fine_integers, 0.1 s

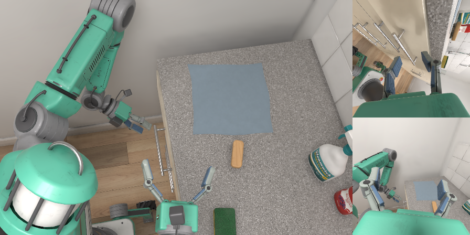R 337 98 600, 22 97 -7, 95 -23 -20, 116. L 278 368 102, 70 -45 -55, 55 -13 82, 48. Camera 280 -65 1289, 9 36 -93, 98 -18 3
33696,9779,59956,-15021,-9737,-11910,11599,27779,36841,10171,18133,12196,4684,4772

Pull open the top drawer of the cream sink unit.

33698,9761,59963,-15007,-9730,-11924,11600,26565,36290,9005,17360,13234,4114,4359
